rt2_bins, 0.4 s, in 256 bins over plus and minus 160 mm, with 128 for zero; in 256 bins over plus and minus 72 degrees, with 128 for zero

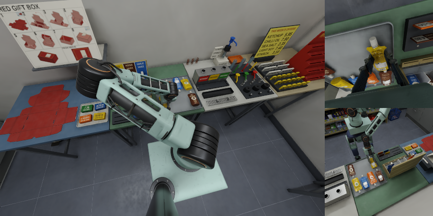R 428 7 44, 33 3 -94, -6 100 1, 37. Base. Camera -15 122 758, 49 -10 -87, -20 -98 0

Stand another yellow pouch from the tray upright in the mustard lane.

0 99 127 151 125 168 128 188 128 128 128
